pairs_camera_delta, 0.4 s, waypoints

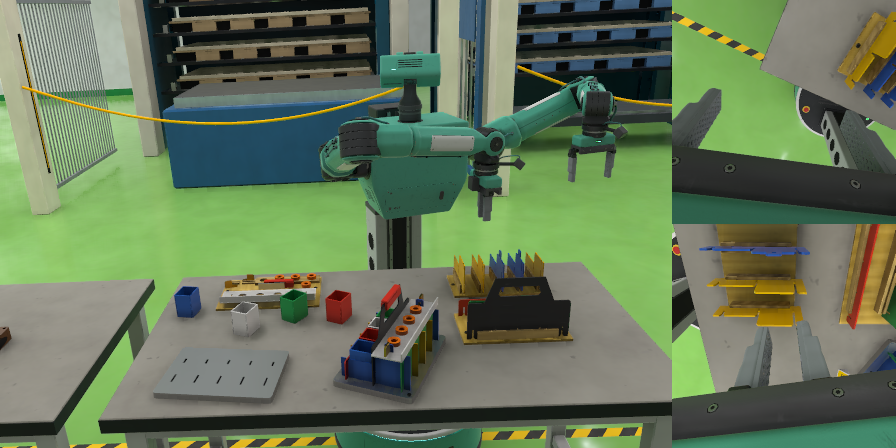R 415 -26 1669, 5 94 34, 17 33 -93, 24. L 746 -143 1752, 5 94 34, -97 13 -22, 110. Base. Camera 815, -5 -94 -34

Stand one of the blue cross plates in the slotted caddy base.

R: position x=+14 y=+17 z=+15 rotation rx=+1.4 ry=+24.4 rz=+9.1 | L: position x=+0 y=+0 z=+0 rotation rx=-0.1 ry=+0.0 rz=-0.1 | base forward=+0 left=+0 turn_left=+0.0
